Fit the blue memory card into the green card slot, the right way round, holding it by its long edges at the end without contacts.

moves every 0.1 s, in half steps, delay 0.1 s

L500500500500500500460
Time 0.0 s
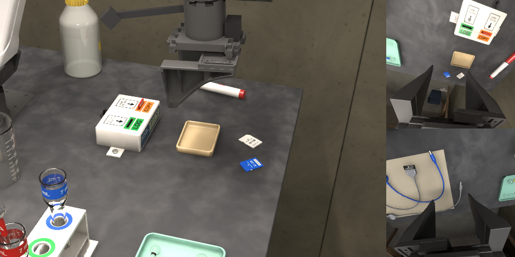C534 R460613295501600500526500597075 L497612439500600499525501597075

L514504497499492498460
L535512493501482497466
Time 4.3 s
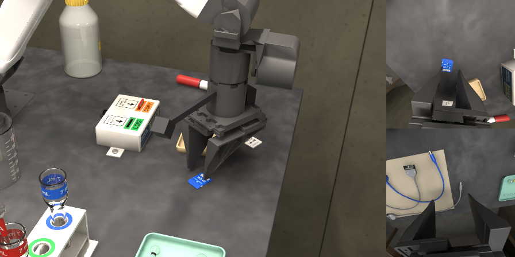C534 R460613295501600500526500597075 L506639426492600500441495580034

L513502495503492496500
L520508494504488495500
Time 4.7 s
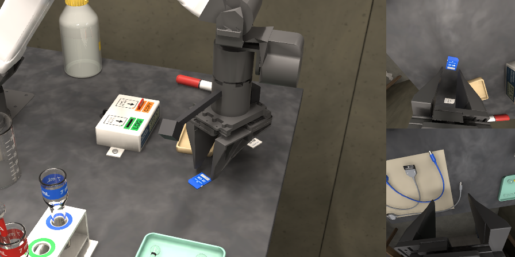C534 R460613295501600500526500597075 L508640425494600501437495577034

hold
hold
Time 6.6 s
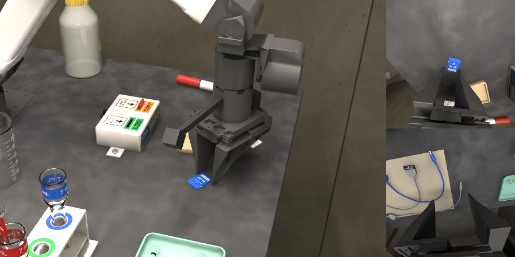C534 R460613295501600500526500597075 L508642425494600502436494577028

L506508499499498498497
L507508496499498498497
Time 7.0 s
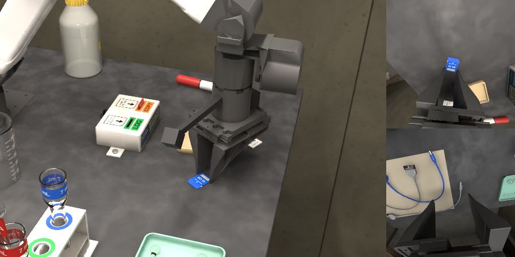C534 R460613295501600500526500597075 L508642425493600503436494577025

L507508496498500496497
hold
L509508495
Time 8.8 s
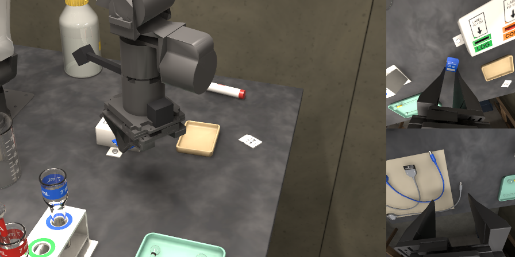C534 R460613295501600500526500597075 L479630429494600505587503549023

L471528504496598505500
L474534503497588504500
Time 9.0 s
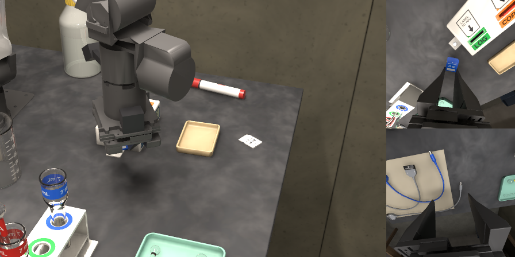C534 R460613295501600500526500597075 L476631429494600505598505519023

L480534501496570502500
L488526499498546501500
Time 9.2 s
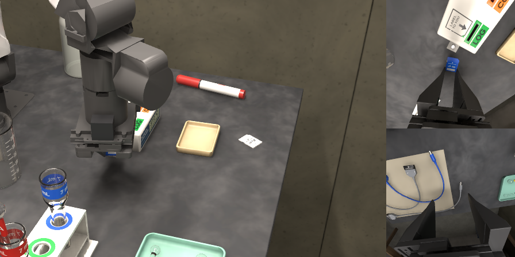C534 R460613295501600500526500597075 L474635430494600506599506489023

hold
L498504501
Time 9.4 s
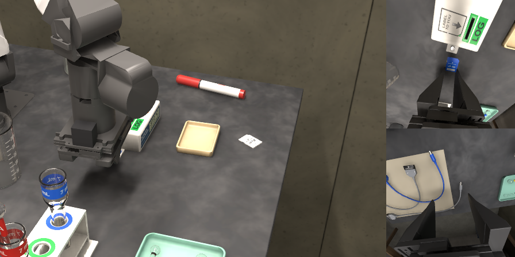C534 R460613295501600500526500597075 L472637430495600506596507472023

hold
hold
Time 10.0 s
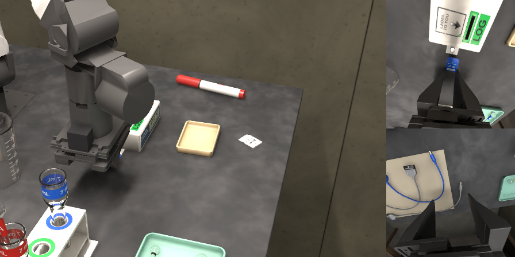C534 R460613295501600500526500597075 L472640430495600506595507470023

hold
hold
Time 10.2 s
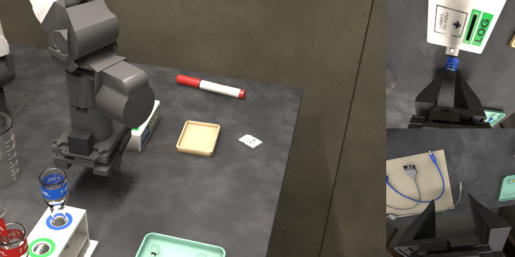C534 R460613295501600500526500597075 L472641430495600506595507470034

hold
L500500500500498500500
L496494502501486497500
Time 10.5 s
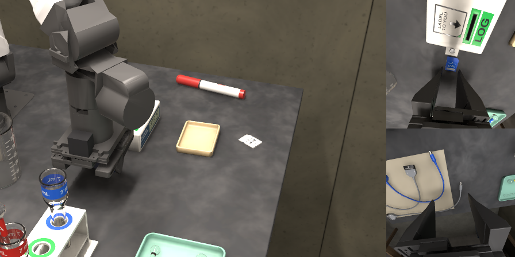C534 R460613295501600500526500597075 L472641430495600506595507469034

L490486507501468497500
L484482513503444496500
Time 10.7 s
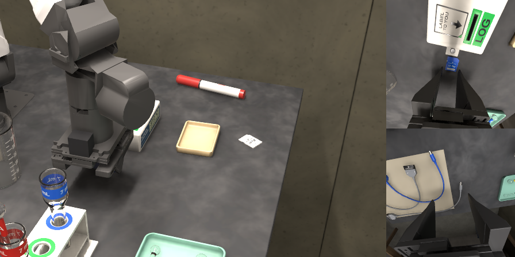C534 R460613295501600500526500597075 L471641430495600506596507474034

L480482518503426496500
L475486518504410495500
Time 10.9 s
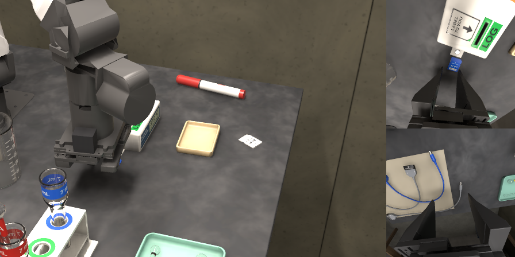C534 R460613295501600500526500597075 L470639431495600506600506494034

L473488517504400495500
L472490511505392497500
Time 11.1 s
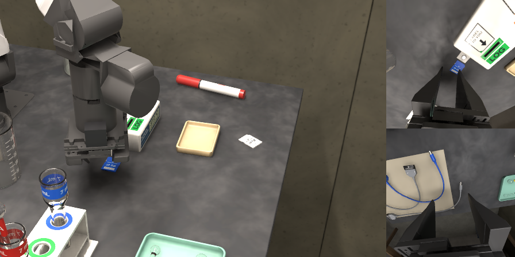C534 R460613295501600500526500597075 L467638433495600506597504524034

L473492505505388497500
L477496499506386494500
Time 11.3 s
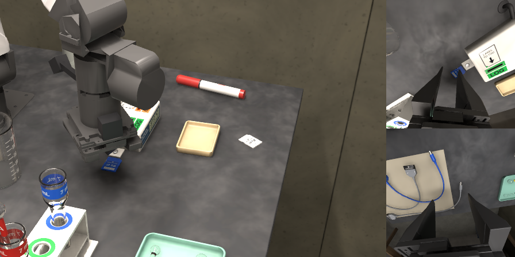C534 R460613295501600500526500597075 L465637434494600505582502557034

L484498495506384494500
L489500492507384496500
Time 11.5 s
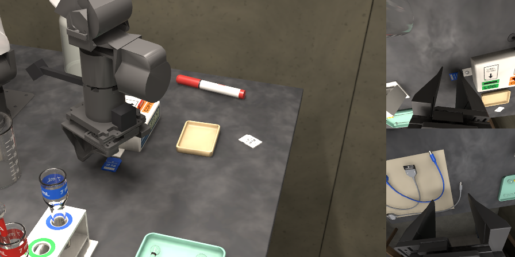C534 R460613295501600500526500597075 L463637434494600505556499583034

L496500488505384497500
L504502486505386497500
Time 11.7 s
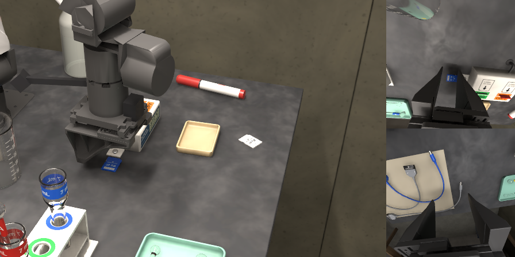C534 R460613295501600500526500597075 L462637433493600505530498595034

L510502485507384496500
L518504488507384496500
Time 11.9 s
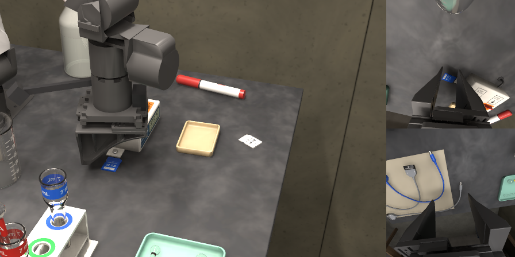C534 R460613295501600500526500597075 L462637432493600504493496600034

L524506489507386496500
L529506491507390496500
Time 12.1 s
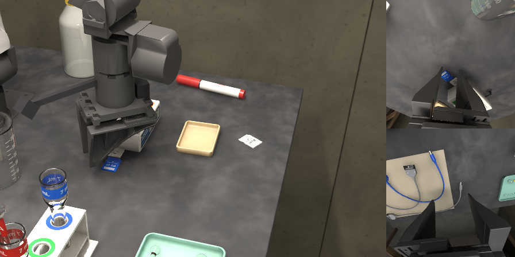C534 R460613295501600500526500597075 L464637430493600504448493585034

L533506494505396497500
L529506496505416497500
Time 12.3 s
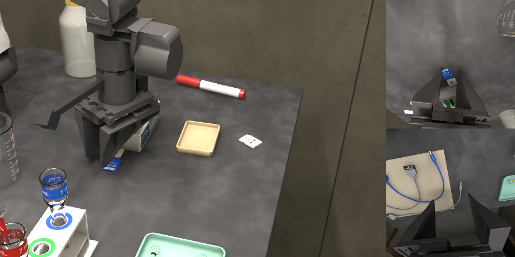C534 R460613295501600500526500597075 L466638430492600503427492568034

L521506498504440498500
L512502498502466499500
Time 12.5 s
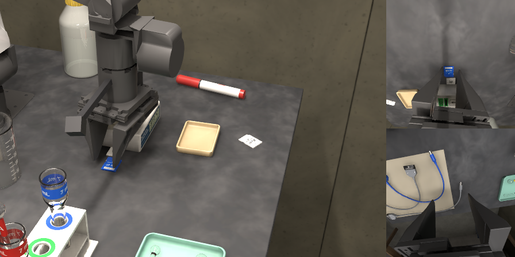C534 R460613295501600500526500597075 L470639429492600503409492539034

hold
hold
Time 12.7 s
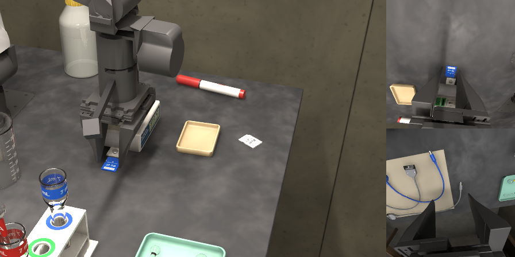C534 R460613295501600500526500597075 L471639429492600503405492532034

L502500499
hold
L497506499497498499500
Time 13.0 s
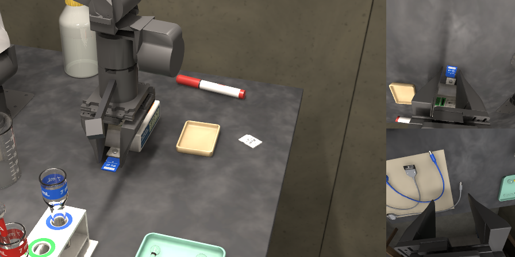C534 R460613295501600500526500597075 L471639429492600503405492531034

L495512498
L496514497
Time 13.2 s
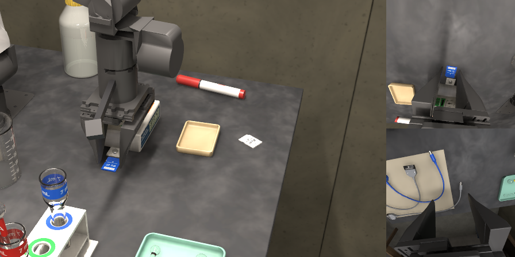C534 R460613295501600500526500597075 L470640429492600502405492530034

L499514498
L501512497
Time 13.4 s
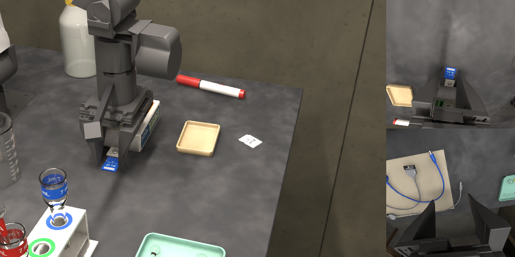C534 R460613295501600500526500597075 L470641429492600502405492530034

L501510497
hold
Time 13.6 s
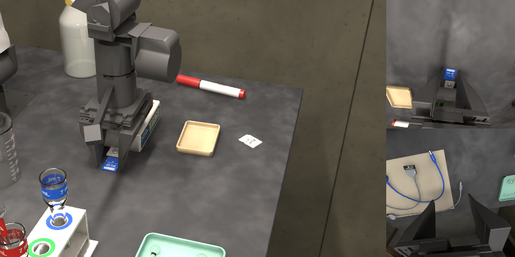C534 R460613295501600500526500597075 L470642429492600502405492530034

hold
L499504498499498498497
hold
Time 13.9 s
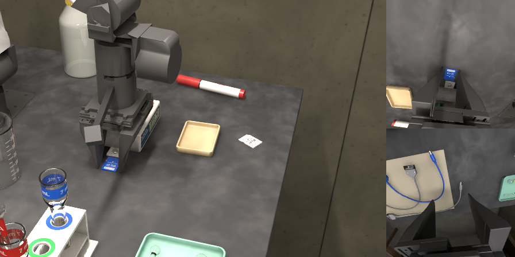C534 R460613295501600500526500597075 L470642429493600502405492530034

hold
hold
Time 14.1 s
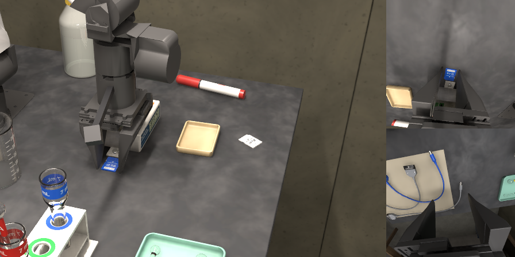C534 R460613295501600500526500597075 L470642429493600502405493530034

L502504499498500501497
hold
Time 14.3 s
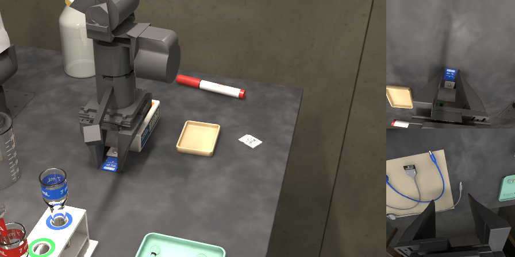C534 R460613295501600500526500597075 L470642429493600502405493530032

L502504499500500500497
hold
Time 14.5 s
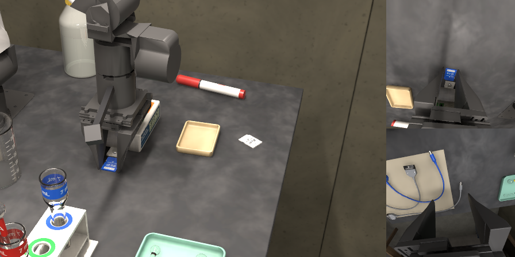C534 R460613295501600500526500597075 L470642429493600501405493530029

L500504500500498500497
hold
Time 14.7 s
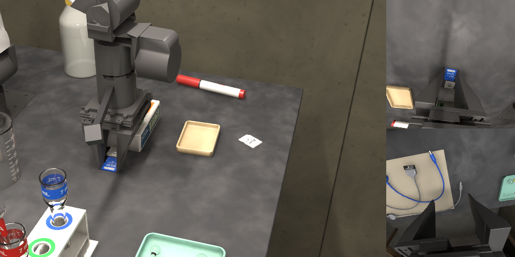C534 R460613295501600500526500597075 L470642429493600502405493530027

L500504500500500500497
hold
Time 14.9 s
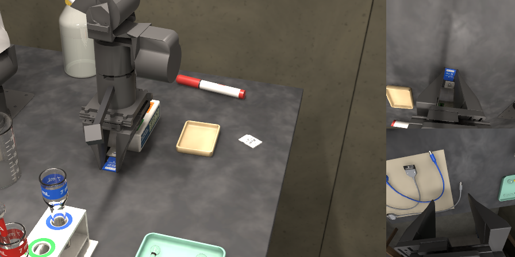C534 R460613295501600500526500597075 L470642429493600501405493530024

L500500500
L498486501494500506500
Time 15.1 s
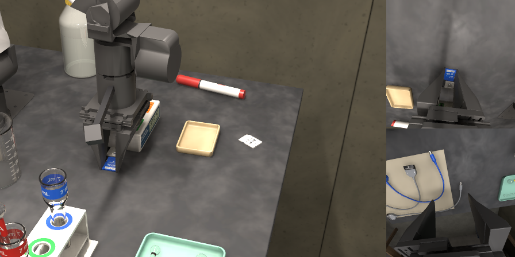C534 R460613295501600500526500597075 L470642429493600501405493530023

L499472503486500512500
L500464504469500519497
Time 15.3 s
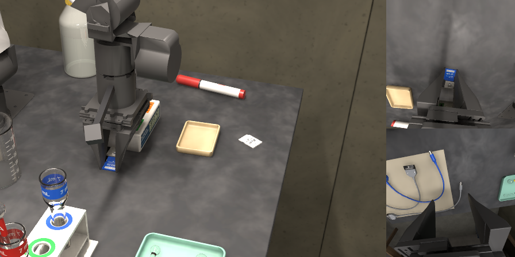C534 R460613295501600500526500597075 L470641429492600500405492530023

L502466508455500522500
L508468511444498519500
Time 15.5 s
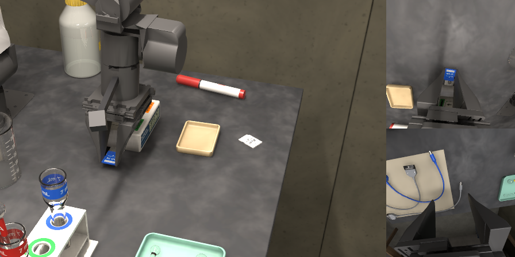C534 R460613295501600500526500597075 L470638430486599492405489530023

L515472515443496512500
L516478512452494508500
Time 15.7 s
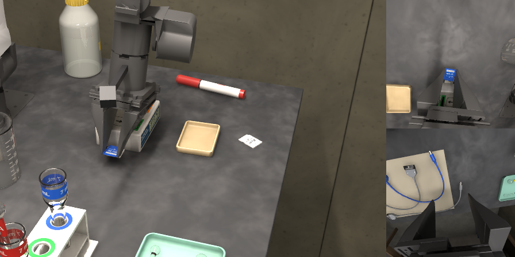C534 R460613295501600500526500597075 L471635431479593471406489532023

L512484510463496504500
L507490505479498500500
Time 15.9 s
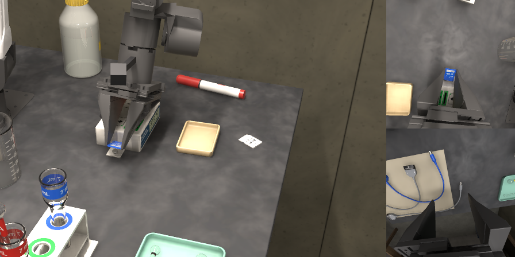C534 R460613295501600500526500597075 L472633432478589459405491531023

hold
hold
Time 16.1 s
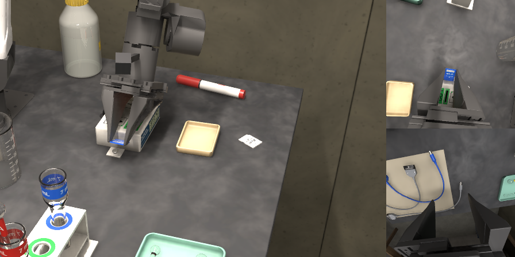C534 R460613295501600500526500597075 L473632433479585452405494531023

hold
L498498501496500502496
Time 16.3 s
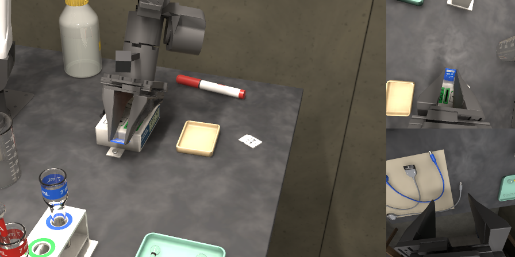C534 R460613295501600500526500597075 L473632433479585452405494531023

L498498505496500502509
L500494509500502500500
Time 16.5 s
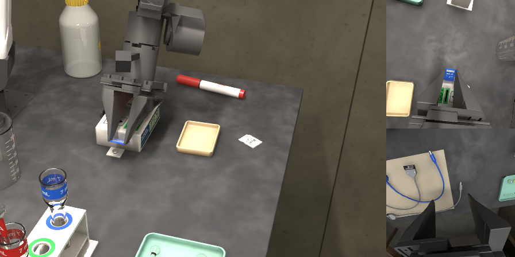C534 R460613295501600500526500597075 L473632433479585451405494531023

L502488512506502499500
L502488512516502496500
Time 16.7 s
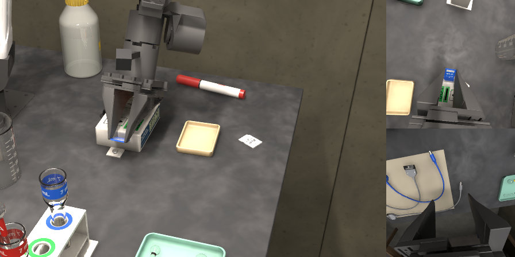C534 R460613295501600500526500597075 L473631434478585452405494531023

L504490516523502492500
L505492518529502491500
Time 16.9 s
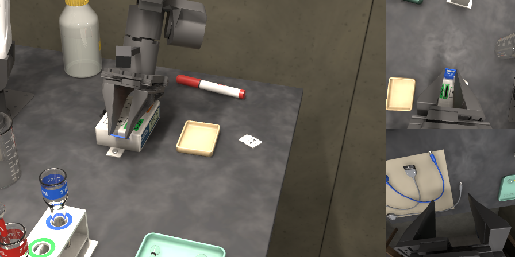C534 R460613295501600500526500597075 L473630435479587456405493531024

L506492520533502489500
L507494521539504488500
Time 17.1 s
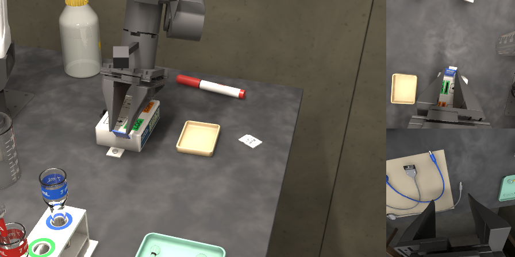C534 R460613295501600500526500597075 L473629437482592466405493531024

L508496523543504486500
L508496523543502486500
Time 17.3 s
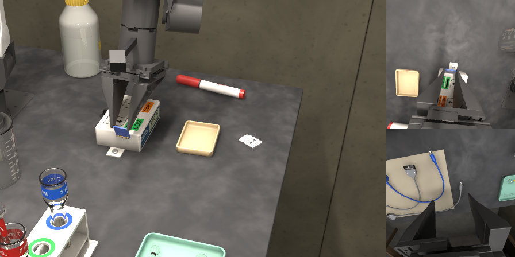C534 R460613295501600500526500597075 L474629438485597479406492532024

L507494521538502486500
L507490517531502490500
